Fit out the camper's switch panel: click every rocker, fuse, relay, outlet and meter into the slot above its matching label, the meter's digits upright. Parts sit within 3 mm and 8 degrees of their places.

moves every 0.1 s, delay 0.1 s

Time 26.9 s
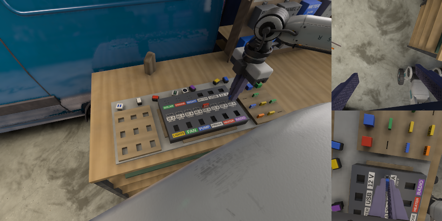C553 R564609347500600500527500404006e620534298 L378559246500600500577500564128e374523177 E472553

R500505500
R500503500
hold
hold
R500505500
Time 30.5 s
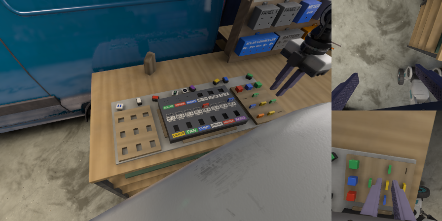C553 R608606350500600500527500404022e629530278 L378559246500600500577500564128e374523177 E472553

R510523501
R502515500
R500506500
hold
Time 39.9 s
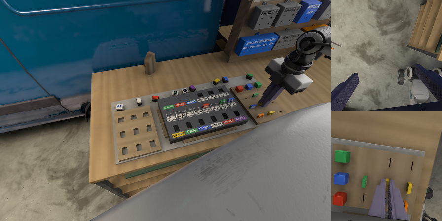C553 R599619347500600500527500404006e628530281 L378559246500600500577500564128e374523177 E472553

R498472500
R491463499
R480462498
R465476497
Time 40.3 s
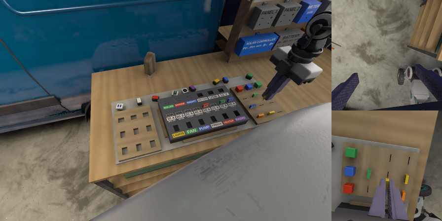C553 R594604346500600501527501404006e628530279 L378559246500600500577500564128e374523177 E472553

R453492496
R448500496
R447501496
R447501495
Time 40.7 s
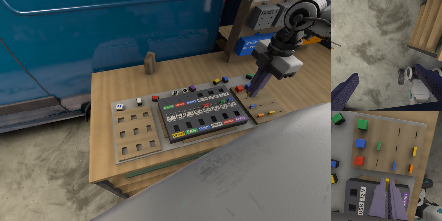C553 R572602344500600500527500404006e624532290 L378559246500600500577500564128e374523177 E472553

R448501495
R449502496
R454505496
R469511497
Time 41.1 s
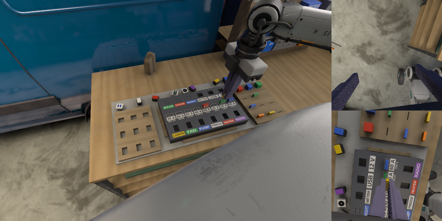C553 R550603342500600500527500404006e615536304 L378559246500600500577500564128e374523177 E472553

R486516499e492502510
R496512500
hold
R501501499
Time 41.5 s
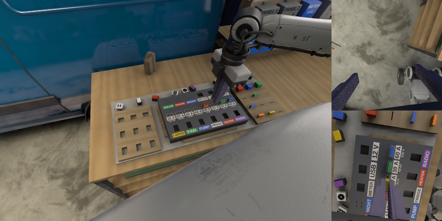C553 R546607342500600500527500404006e613536307 L378559246500600500577500564128e374523177 E472553

hold
hold
hold
R500503500
R500506500
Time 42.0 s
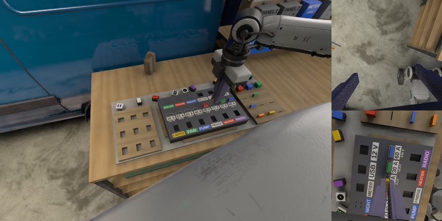C553 R546608342500600500527500404006e613536307 L378559246500600500577500564128e374523178 E472553

R500509501
R500509501
R500505500
hold
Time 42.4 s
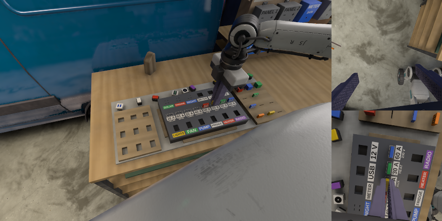C553 R546611342500600500527500404006e612537307 L378559246500600500577500564128e374523178 E472553

hold
R500506500
R500510500
R500512500
R500514500
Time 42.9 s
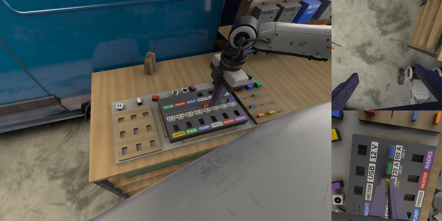C553 R546612342500600500527500404006e612537307 L378559246500600500577500564128e374523178 E472553

R500512500
hold
hold
R500505500
R500500500
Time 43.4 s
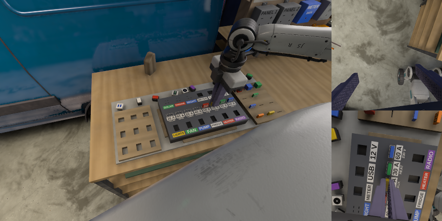C553 R546613342500600500527500404006e612537308 L378559246500600500577500564128e374523178 E472553

R500498500
hold
hold
hold
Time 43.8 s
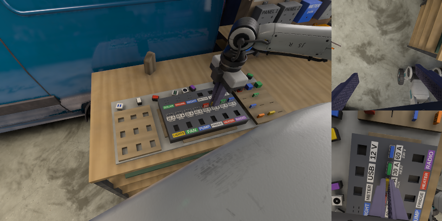C553 R546612342500600500527500404006e612537307 L378559246500600500577500564128e374523177 E472553

R500498500500500500513
hold
hold
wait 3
R500499500
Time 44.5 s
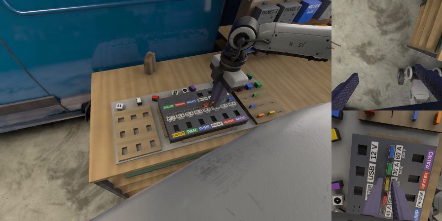C553 R546612342500600500527500404019e612537307 L378559246500600500577500564128e374523178 E472553

R501489500
R504478499
R516474496500500500503
R530476493
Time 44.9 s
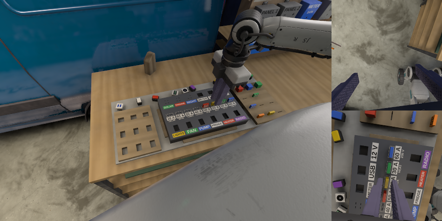C553 R548605341500600500527500404019e615535304 L378559246500600500577500564128e374523177 E472553

R540484491
R544494489
R545499489
R546500489
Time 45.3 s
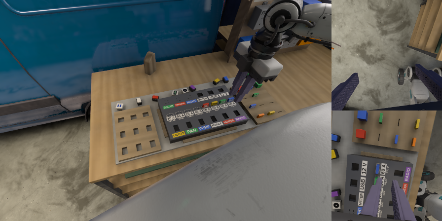C553 R566599337499600500527500404022e625531287 L378559246500600500577500564128e374523177 E472553

R546502489e515495460
R544507490e512497462
R536519492
R525529494
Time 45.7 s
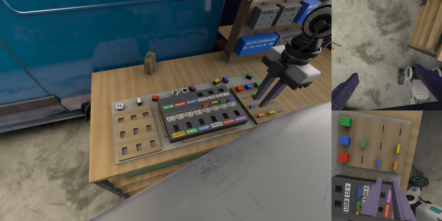C553 R585602333499600500527501404022e631529271 L378559246500600500577500564128e374523177 E472553

R513527497
R505520499
R501511500
hold
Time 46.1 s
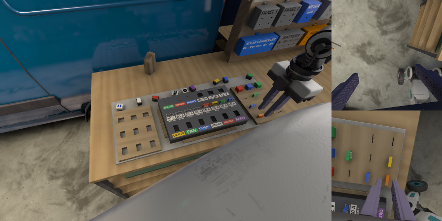C553 R591613332500600500527500404022e631528270 L378559246500600500577500564128e374523177 E472553

hold
hold
R500508500
R500515499
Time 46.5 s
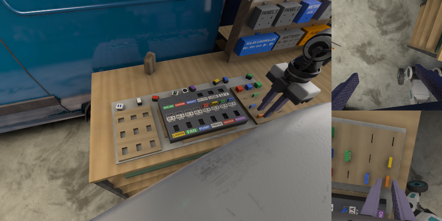C553 R591614332500600500527500404022e631528271 L378559246500600500577500564128e374523177 E472553

R500514500
R500508500
R500504500
hold
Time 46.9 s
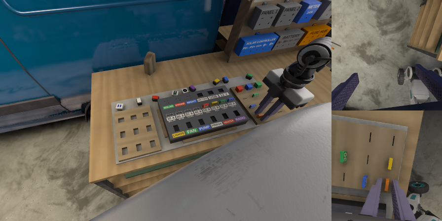C553 R591619331500600500527500404022e630528272 L378559246500600500577500564128e374523177 E472553

hold
R500500500500500500478
hold
hold
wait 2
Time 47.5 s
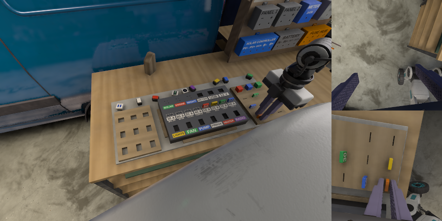C553 R591619331500600500527500404006e630528272 L378559246500600500577500564128e374523177 E472553

hold
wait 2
R500487500
R498474500e501502494
R489466500e500504499
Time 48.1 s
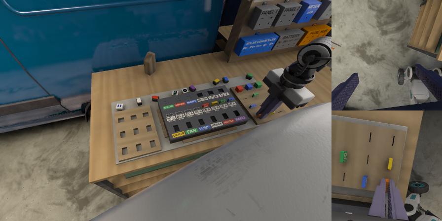C553 R591615331500600500527500404006e631528270 L378559246500600500577500564128e374523177 E472554

R478465502e497505511
R465476504
R455489504
R451496505
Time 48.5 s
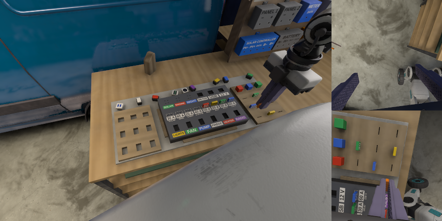C553 R579602333500600500527500404006e628530279 L378559246500600500577500564128e374523178 E472553

R450499505
R450501504
R451501505
R451500505
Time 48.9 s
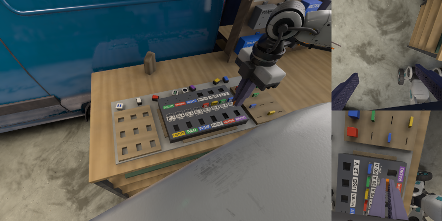C553 R556602334500600500527500404006e619534298 L378559246500600500577500564128e374523178 E472553

R451500505e469505540
R452503505
R457507504
R472513502
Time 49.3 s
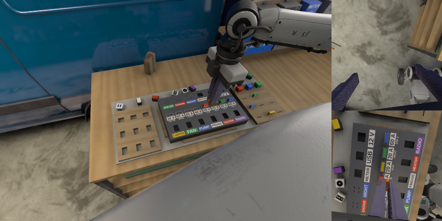C553 R535603336500600500527500404006e604537315 L378559246500600500577500564128e374523177 E472553

R486515502
R495510501
hold
hold
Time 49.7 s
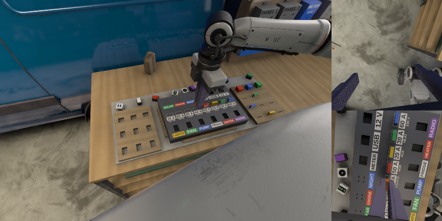C553 R529608337500600500527500404006e601538317 L378559246500600500577500564128e374523177 E472553

hold
R500502500
R500504500
R500505500
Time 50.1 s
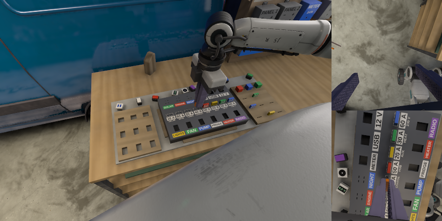C553 R529608337500600500527500404006e602539317 L378559246500600500577500564128e374523177 E472553

R500505500
R500506500
R500507500
hold
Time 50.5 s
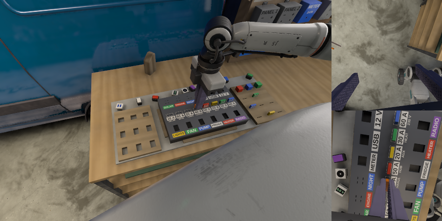C553 R529611337500600500527500404006e601539317 L378559246500600500577500564128e374523178 E472553

hold
R500502500
hold
R500503500
R500506500
R500509500
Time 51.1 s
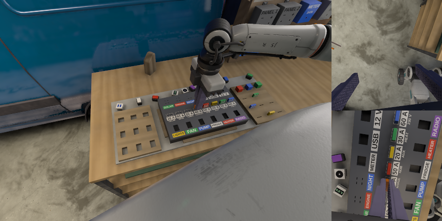C553 R529611337500600500527500404006e601540317 L378559246500600500577500564128e374523178 E472553

R500512500
R501514500
R501512500
hold
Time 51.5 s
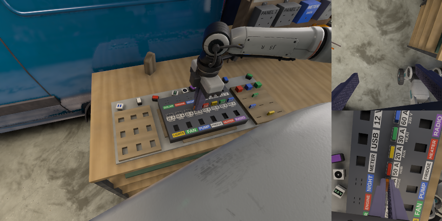C553 R529613338500600500527500404006e601540317 L378559246500600500577500564128e374523178 E472553

hold
R500505500
R500500500
R500498500
hold
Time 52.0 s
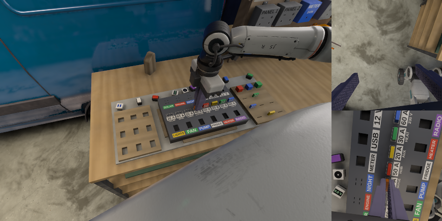C553 R529612337500600500527500404006e601540317 L378559246500600500577500564128e374523177 E472554

hold
hold
R500498500500500500513
hold
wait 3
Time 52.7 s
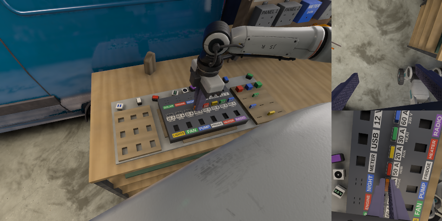C553 R529612337500600500527500404019e601540317 L378559246500600500577500564128e374523177 E472553

hold
R501499500
R503488501
R508477503500500500503
R525481508500500499503
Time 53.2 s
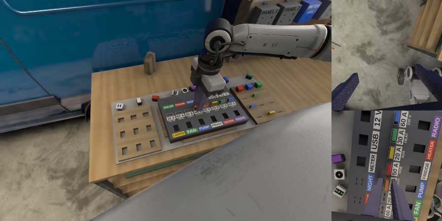C553 R530608337500600500527500404019e603538316 L378559246500600500577500564128e374523177 E472553

R541490513500500500503
R549497515
R550500516
R550500517
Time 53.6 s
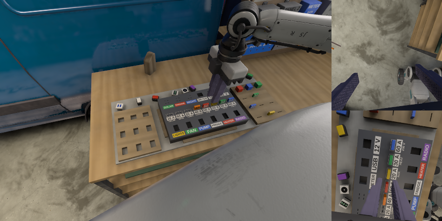C553 R548604343499600500527500404022e615535304 L378559246500600500577500564128e374523177 E472553

R550500517
R550501516500500499500
R550501516
R550500516
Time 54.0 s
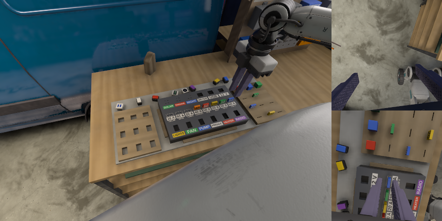C553 R570604351500600500527500404022e622533294 L378559246500600500577500564128e374523177 E472553

R549501516
R546507515
R539513513
R524519508
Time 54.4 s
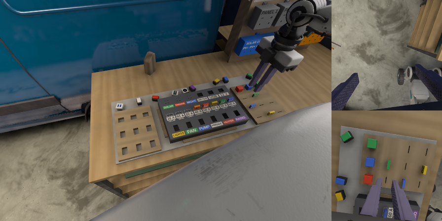C553 R591606357499600500527500404022e624532290 L378559246500600500577500564128e374523177 E472553

R509520503
R501513500
hold
hold
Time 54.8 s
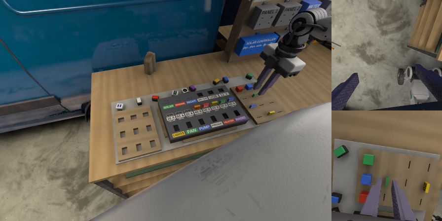C553 R596613359500600500527500404022e624532291 L378559246500600500577500564128e374523177 E472553

hold
R500508500
R499515500
R499514500
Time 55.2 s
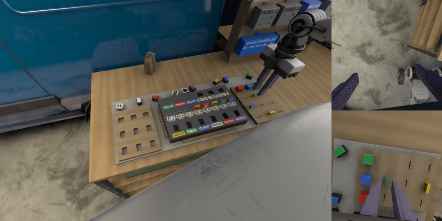C553 R596615359500600500527500404022e624532291 L378559246500600500577500564128e374523178 E472553

R500508500
hold
R500501500
R500501500500500500478
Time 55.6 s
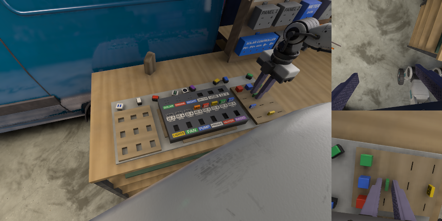C553 R595618359500600500527500404022e623532291 L378559246500600500577500564128e374523177 E472553

hold
hold
hold
hold
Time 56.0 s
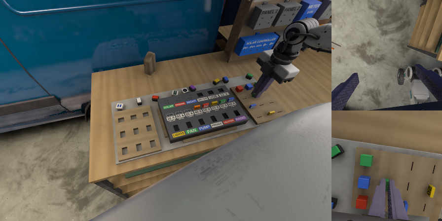C553 R595619359500600500527500404006e623532292 L378559246500600500577500564128e374523177 E472553

hold
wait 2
R500485500
R497471499
R484467494
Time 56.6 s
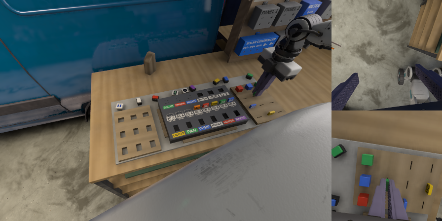C553 R595612359500600500527500404006e624532290 L378559246500600500577500564128e374523177 E472554

R468470490
R457481487
R450493485
R448500484
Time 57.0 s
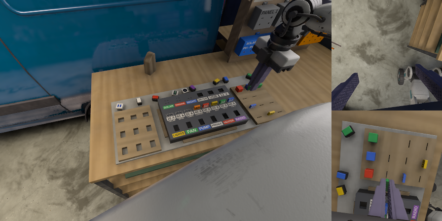C553 R577603353501600500527500404006e622532293 L378559246500600500577500564128e374523178 E472553

R448501484
R448500483
R448500484e482503525 Le501500500
R448500484
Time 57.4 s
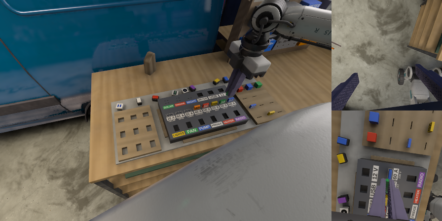C553 R554604345501600500527500404006e616535303 L378559246500600500577500564128e374523177 E472553

R448499485
R449501483
R448500484
R448500484
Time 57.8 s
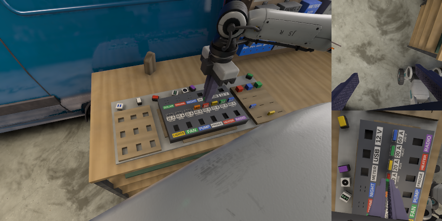C553 R531603338500600500527500404006e602537316 L378559246500600500577500564128e374523177 E472553

R448500484
R449501485
R453503486
R466509489e470504512
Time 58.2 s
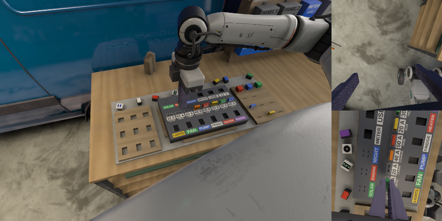C553 R508604331501600500527500404006e583540327 L378559246500600500577500564128e374523177 E472553

R480512493e483502506
R491508497e494502502
hold
hold
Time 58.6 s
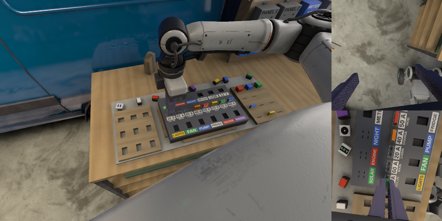C553 R503608329500600500527500404006e578541329 L378559246500600500577500564128e374523177 E472553

hold
R501504500
R500507500
R500509501
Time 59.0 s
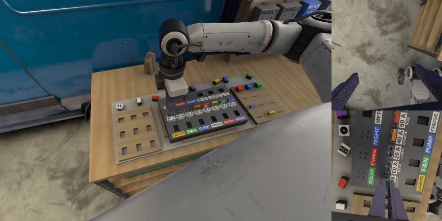C553 R503609329500600500527500404006e578542329 L378559246500600500577500564128e374523177 E472553

R500509501
R500505500
hold
hold
R500506500
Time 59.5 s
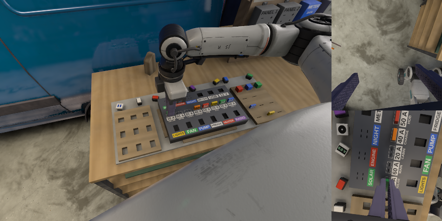C553 R503611330500600500527500404006e578543329 L378559246500600500577500564128e374523177 E472553

R500510500
R500513500
R501515500
R501514500
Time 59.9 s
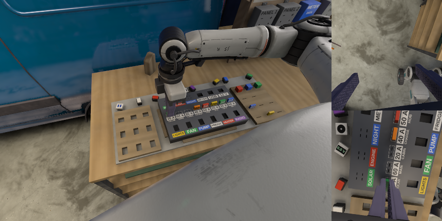C553 R503613330500600500527500404006e578544329 L378559246500600500577500564128e374523178 E472553

hold
hold
R500505500
R500500500
R500499500
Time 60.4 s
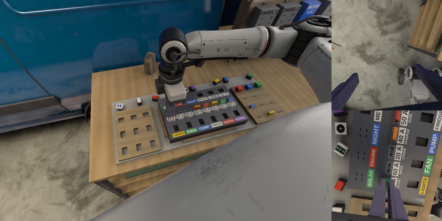C553 R503613329500600500527500404006e578543329 L378559246500600500577500564128e374523177 E472553

hold
hold
R500498500
R500498500500500500513
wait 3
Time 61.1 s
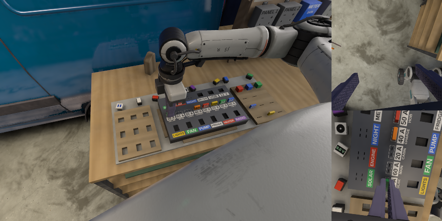C553 R503613329500600500527500404006e578543328 L378559246500600500577500564128e374523177 E472553

hold
hold
R500499500
R500488500
R497478502500500500516
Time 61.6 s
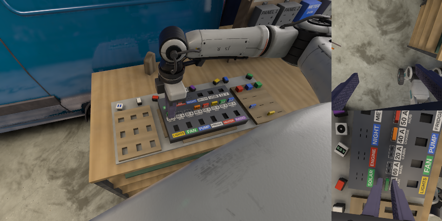C553 R503611329500600500527500404019e578542329 L378559246500600500577500564128e374523177 E472553

R484478511500499500500
R470483520
R463491525500499500500
R460497527500499500500
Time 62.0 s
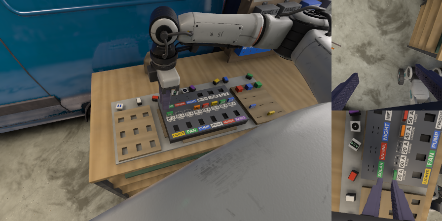C553 R494602336500600500528500404024e566540332 L378559246500600500577500564128e374523177 E472553

R459500527500499500500
R460503527501498500500
R466512524
R474522518
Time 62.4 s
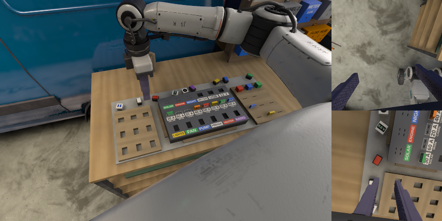C553 R476603347501600499530499405035e547540332 L378559246500600500577500564128e374523177 E472553

R486525510
R495522504
R499513501
R500504501
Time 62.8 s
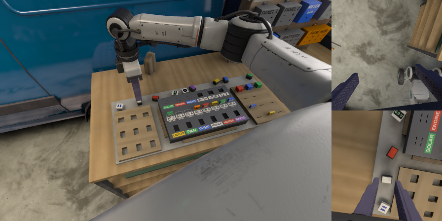C553 R471613351501600500531499405035e543544331 L378559246500600500577500564128e374523177 E472553

hold
hold
hold
R501510500
R501519499500499500500
